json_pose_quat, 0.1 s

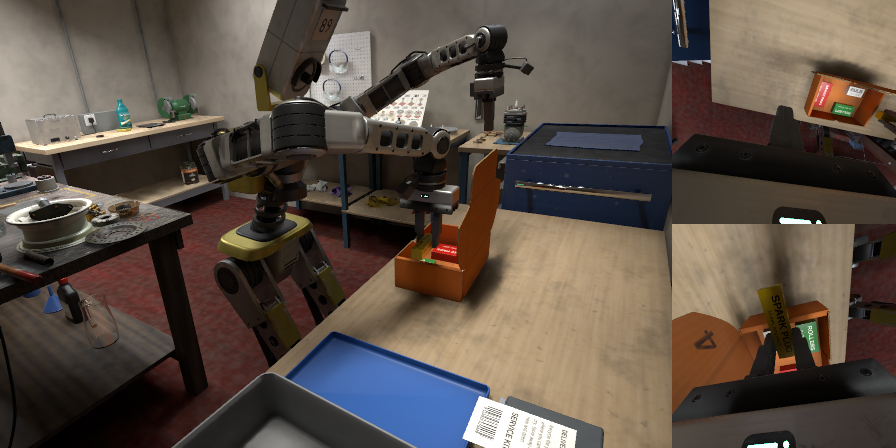R 445 -41 132, 0 0 -100, -100 -1 0, 23. L 469 307 319, 6 0 -100, 0 -100 0, 0. Base. Camera 743 -816 508, -53 76 -37, 83 55 -6
{"right": {"position": [0.445, -0.041, 0.132], "rotation": [0.002, 0.711, -0.703, 0.001], "gripper": 0.023}, "left": {"position": [0.469, 0.307, 0.319], "rotation": [0.002, 1.000, 0.001, 0.029], "gripper": 0.000}, "base": [0.000, 0.000, 0.000]}

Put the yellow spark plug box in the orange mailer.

{"right": {"position": [0.445, 0.014, 0.133], "rotation": [-0.001, 0.711, -0.703, 0.000], "gripper": 0.019}, "left": {"position": [0.469, 0.307, 0.318], "rotation": [0.003, 1.000, 0.001, 0.029]}}
